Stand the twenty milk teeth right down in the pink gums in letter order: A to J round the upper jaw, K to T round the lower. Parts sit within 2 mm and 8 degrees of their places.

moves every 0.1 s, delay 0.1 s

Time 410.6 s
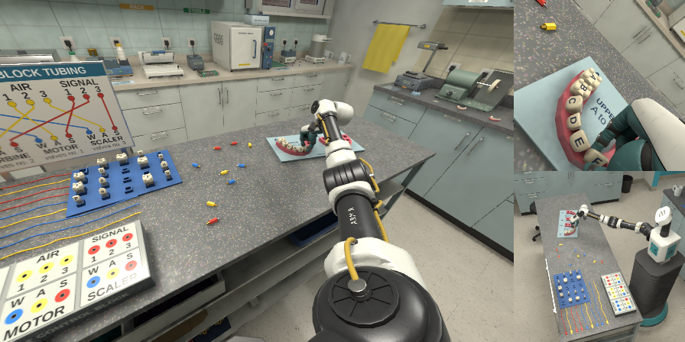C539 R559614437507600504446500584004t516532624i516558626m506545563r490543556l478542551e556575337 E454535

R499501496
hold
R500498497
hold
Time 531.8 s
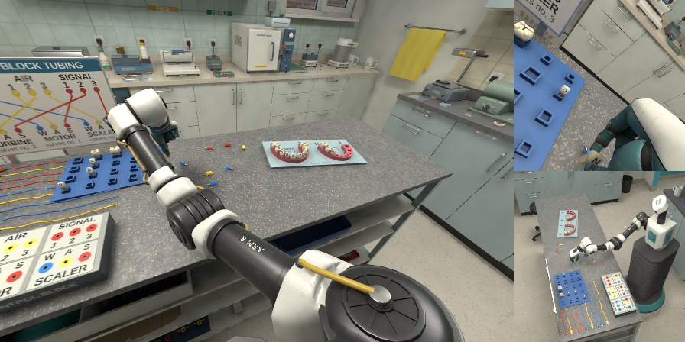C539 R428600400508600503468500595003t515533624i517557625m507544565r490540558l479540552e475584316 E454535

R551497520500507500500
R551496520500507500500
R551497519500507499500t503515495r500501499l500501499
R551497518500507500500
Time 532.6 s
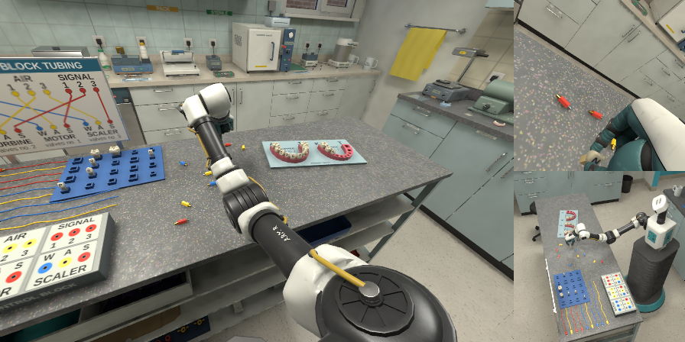C539 R473599418508600501489500599003t515533624i517557625m507545563r490542556l478542551e500591330 E454535

R553498513500507500500
R553498511501507500500
R554498510501507500500
R555498510500507500500
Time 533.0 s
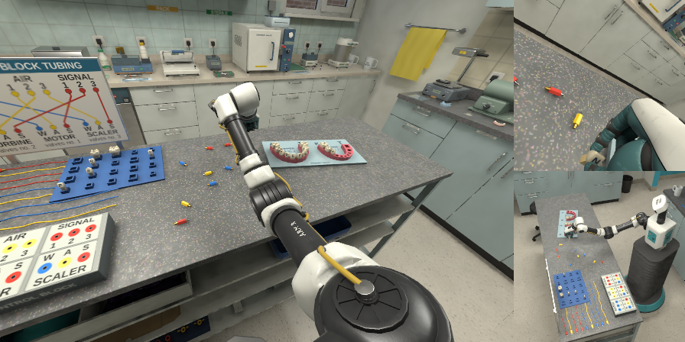C539 R496599424509600500499500600003t515533624i517557625m507545563r490543556l478542550e515591335 E454535

R554499509500507500500
R554499507500508500500
R554499505500507500500
R555500504501507500500
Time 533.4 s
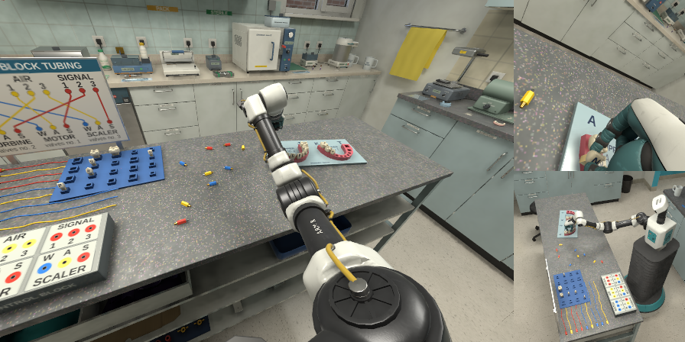C539 R519599429509600499510500599003t515533624i517557625m507545563r490543556l478542550e532590337 E454535

R556500503501507500500
R556500502500507500500
R555499501500507499500
R554500501500507499500
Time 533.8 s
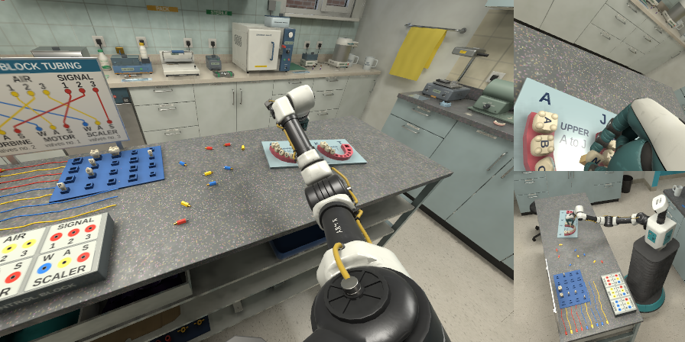C539 R543600431508600498521500598003t515533624i517557625m507545563r490543556l478542550e550586336 E454535

R554500500500507500500
R556501499501507500500
R555500498501507500500t504515495
R551500497500506500500
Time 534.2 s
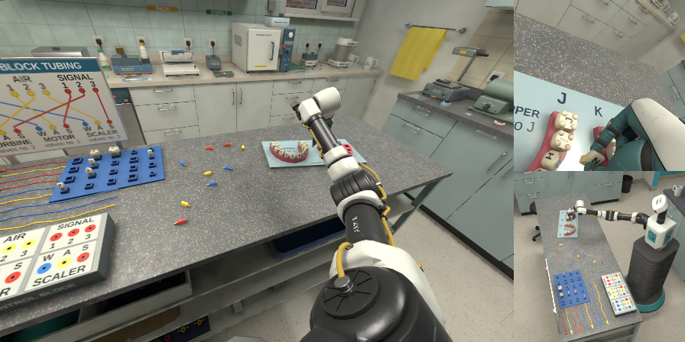C539 R567601432508600497531500595003t515533624i517557625m507545563r490543556l478542550e564579333 E454535

R545500497500506500500
R536500497500505500500
R527500497501503499500
R517500497501502499500
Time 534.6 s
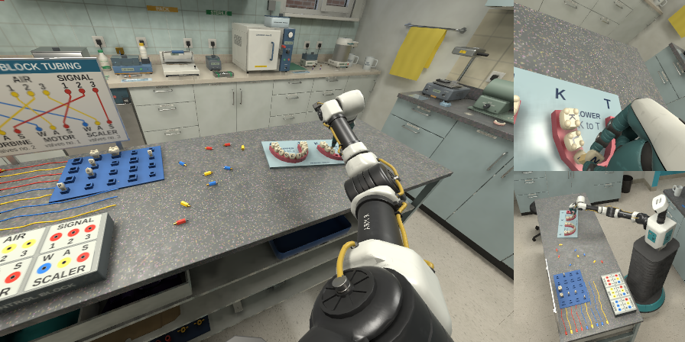C539 R587602432507600496539501592003t517533624i517557625m507545563r490543556l478542550e568574332 E454535

R510499496t501515496
R504499497500501500500
hold
hold
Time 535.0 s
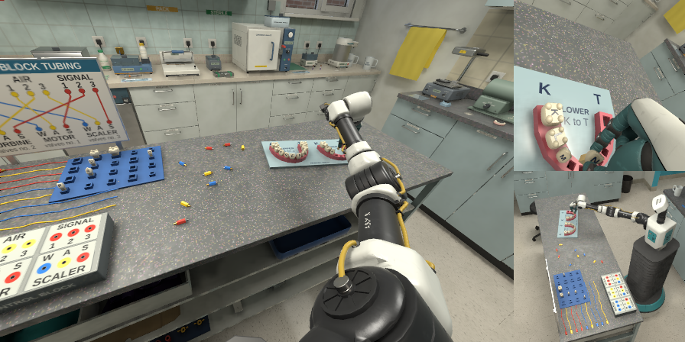C539 R593603432508600496541500591003t517533624i517557625m507545563r490543556l478542550e567573333 E454535

R499498496
hold
hold
hold
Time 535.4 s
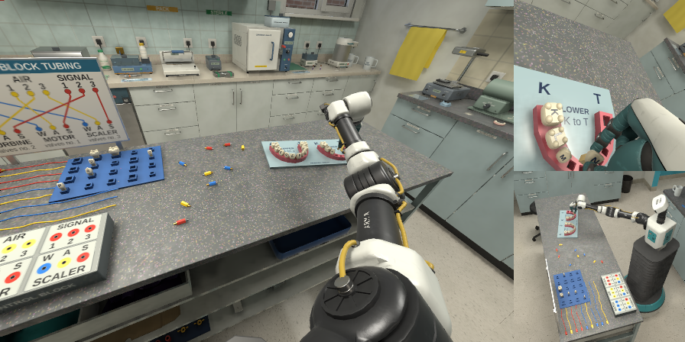C539 R593603432508600496541500591003t517533624i517557625m507545563r490543556l478542550e568573333 E454535

hold
R500499496
R500501496
R500503496
R500504496
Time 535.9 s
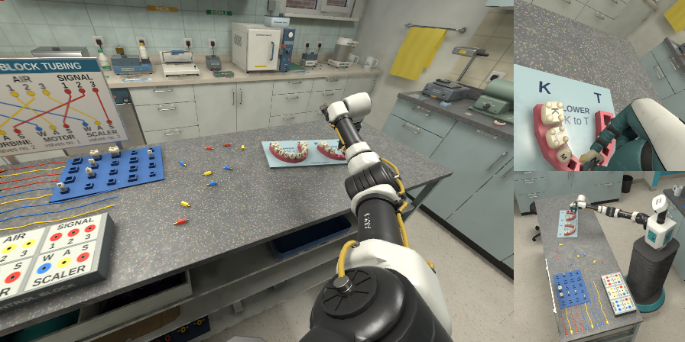C539 R593604432508600496541500591003t517533624i517557625m507545563r490543556l478542550e568573332 E454535

R500504496
R500503496
R500503496
R500504496
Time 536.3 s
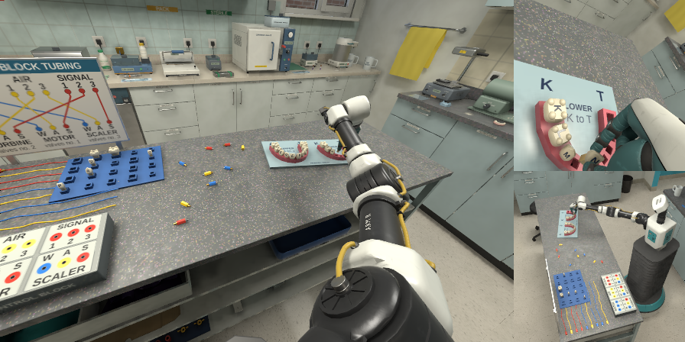C539 R593607432508600496541500591003t517533624i517557625m507545563r490543556l478542550e570574331 E454535

R500504496
R500504496
R500504497
R499504497
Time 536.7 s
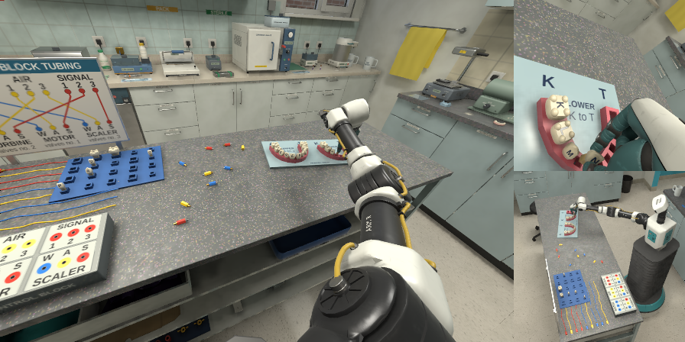C539 R593609432508600496541500591003t517533624i517557625m507545563r490543556l478542550e570574331 E454535

R499504496
R499503496
R500503496
R500504497
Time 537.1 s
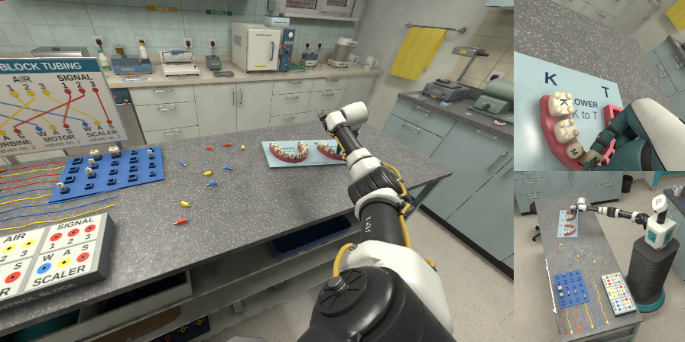C539 R593611432508600496541500591003t517533624i517557625m507545563r490543556l478542550e570575331 E454535

R500505497
R499504497
R500503497
R500503497
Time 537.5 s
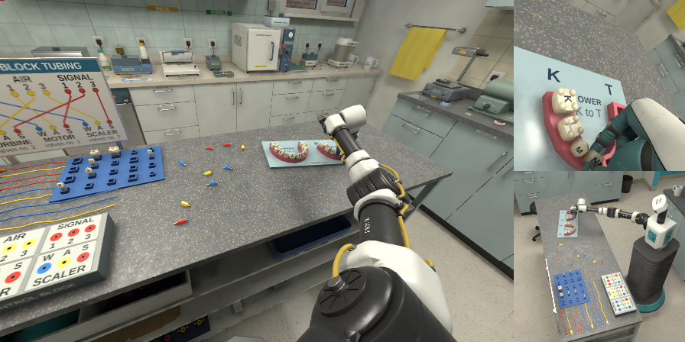C539 R593614432508600496541500591003t516532624i517557625m507545563r490543556l478542550e570576331 E454535

hold
hold
Rt501510497i501491497
R499498497t500502499i500498499
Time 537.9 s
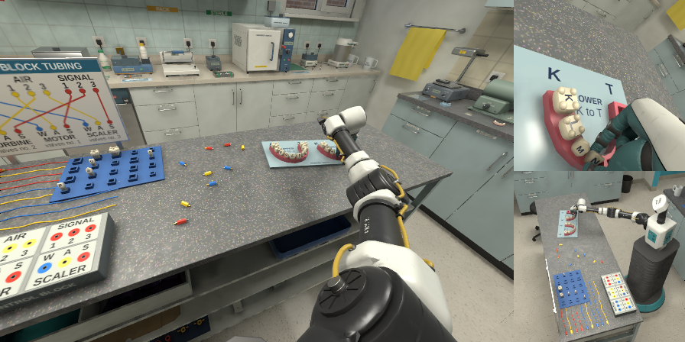C539 R593614432508600496541500591004t516532624i517556625m507545563r490543556l478542550e570576331 E454535

R499496497t500498500i500502500
R499493497t500497500i500504500
R498485497t500494500i499508500m500500501r500499501l500500501
R496479496500499500500t500488500i499514500m500499505r500498504l500498504
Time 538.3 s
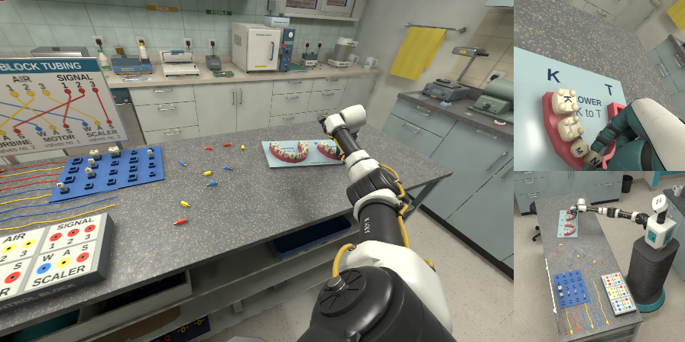C539 R593613432508600496541500591008t516529624i517559625m507545563r490543556l478542550e570576330 E454535

R489479496500498500500t499493500i498511500m500499504r500499503l501497504
R480482497501498501500m500498508r500498506l500499503
R468486499501496501500m500499507r500499504l501498503
R459489499500495501500m500500506r500500504l501498503
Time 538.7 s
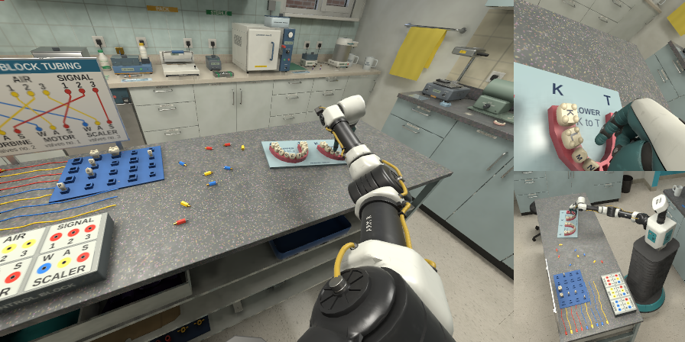C539 R585605432507600497538500593021t515521624i515572625m507543571r490541562l478540555e570574331 E454535

R450493499500494501500m500500502r500500503
R447495500501493501500m500501501l500500502
R447497500501493502500r500500502
R447497499500493502500r500500502
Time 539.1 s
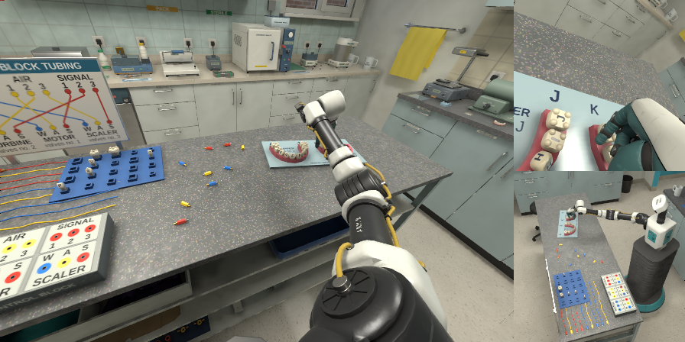C539 R565603433506600499529499596021t515521624i515572625m507543573r490541564l479538558e564579333 E454535

R447497498500493502500m500500501l500501501
R447498498500493502500r500499501
R447498497500493501500l500501501
R447498497500493501500
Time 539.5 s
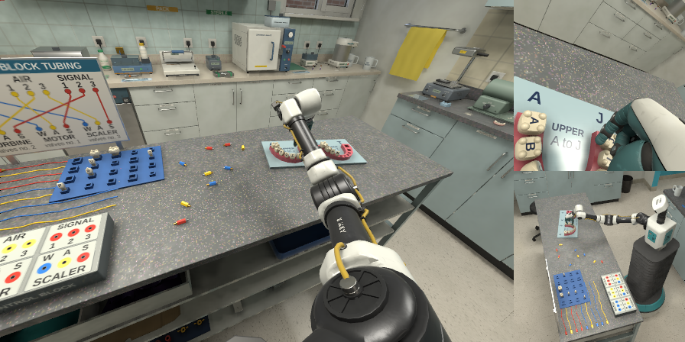C539 R542603433504600499519500598021t515521624i515572625m507543574r490540566l478539559e551585336 E454535

R446497495501493502500
R447498494501493502500
R447498493500493502500
R447498493500493502500
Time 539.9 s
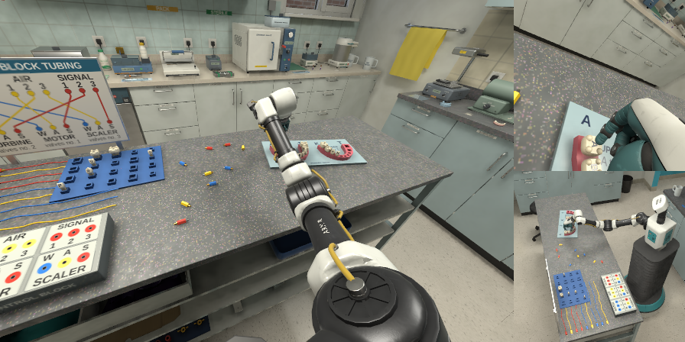C539 R516602431501600500508500600021t515521624i515572625m507543574r490540566l478539559e532590337 E454535

R447499491500493501500
R448499490500493501500
R448499488500493502500
R449499487500493502500
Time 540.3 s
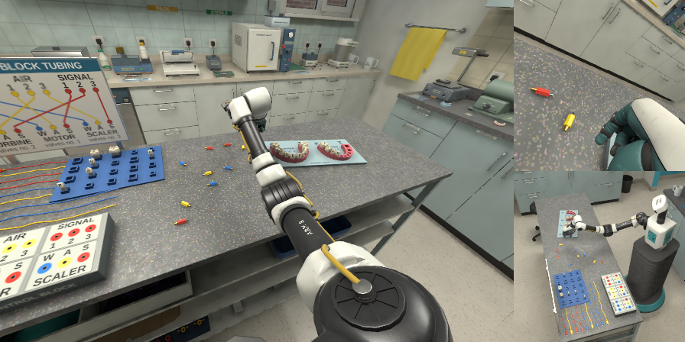C539 R496603428500600500498500600021t515521624i515572625m507543574r490540566l478539559e520591336 E454535

R449500486500493502500
R449500486500493502500
R449500484500493501500
R449499483500493501500
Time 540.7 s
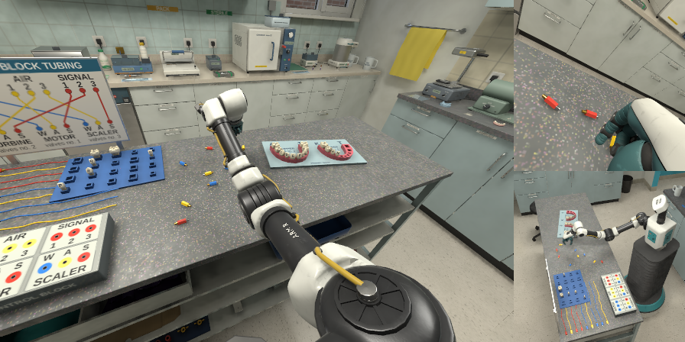C539 R473603423497600499488500599021t515521624i515572625m507543574r490540566l478539559e506591333 E454535

R449500481500493502500
R451500481500493502500
R451501481500493502500
R451501480500493502500
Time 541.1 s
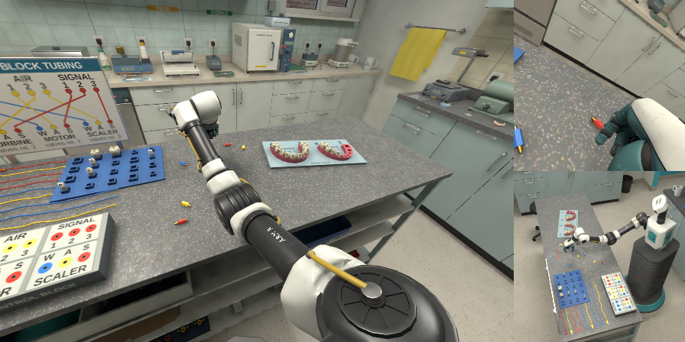C539 R451604415495600499477500597021t515521624i515572625m507543574r490540566l478539559e493590328 E454535

R451501479500493501500
R452501479500493501500
R455500480500494502500
R461501482500494502500
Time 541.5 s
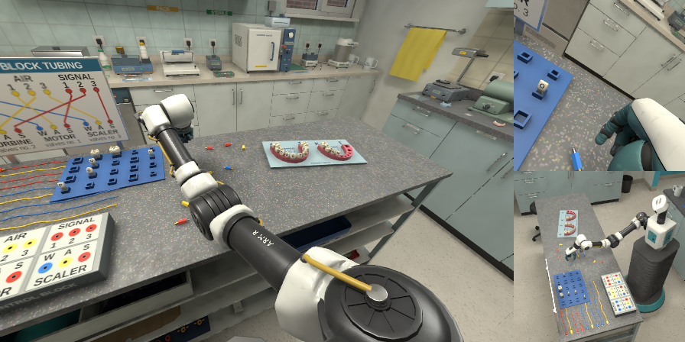C539 R430606407494600498467500594021t515521624i515572625m507543574r490540566l478539559e482586322 E454535

R469500485500495501500
R476500488500497501500
R484499492500498501500
R491499494
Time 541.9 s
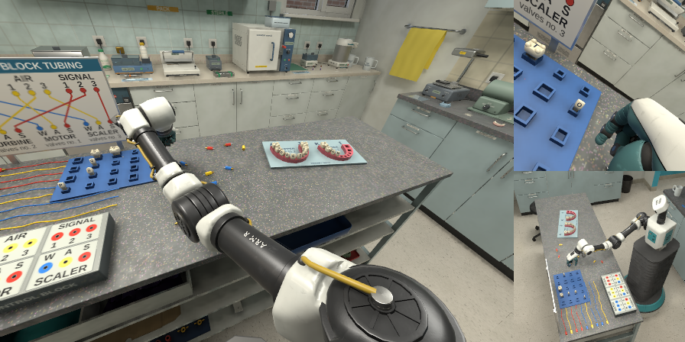C539 R417606402492600497461500592021t515521624i515572625m507543574r490540566l478539559e475582318 E454535

R497498497
hold
hold
B503500500
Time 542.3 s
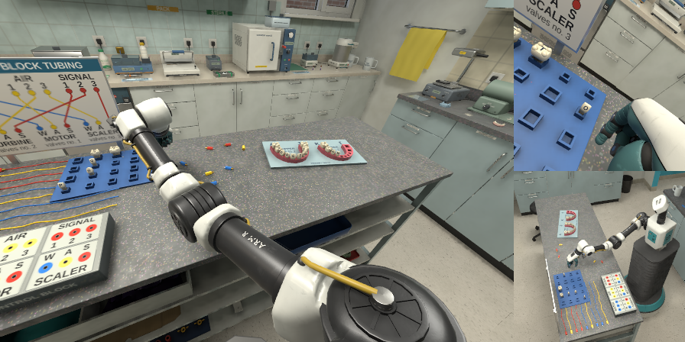C539 R416607401492600497461500592021t515521624i515572625m507543574r490540566l478539559e474581318 E454535

B510500500
B520499500
B529499500
B535499500
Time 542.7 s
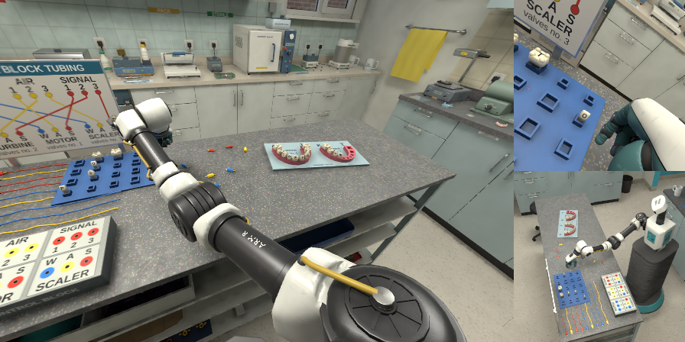C539 R415606402492600497461499592021t515521624i515572625m507543574r490540566l478539559e474581318 E454535

B536499499
B532499499
B525499500
B515499500
